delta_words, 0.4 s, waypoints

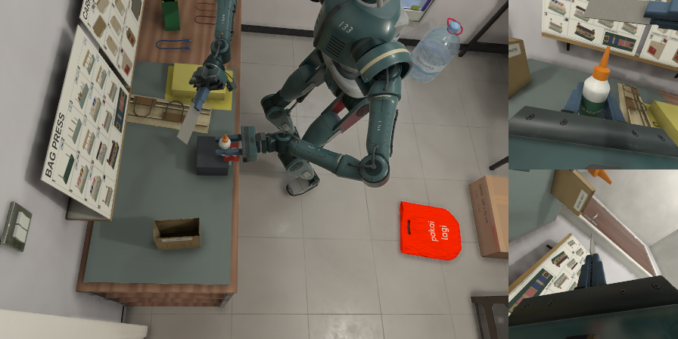R -54 968 618, -31 8 -95, 73 -62 -29, 0. L 19 1096 555, -99 12 -7, -7 1 100, 34. Base. Camera 1259, 11 91 40, 99 -12 0

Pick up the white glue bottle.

R right 0 open 1 L right 0 close 5 B537565515
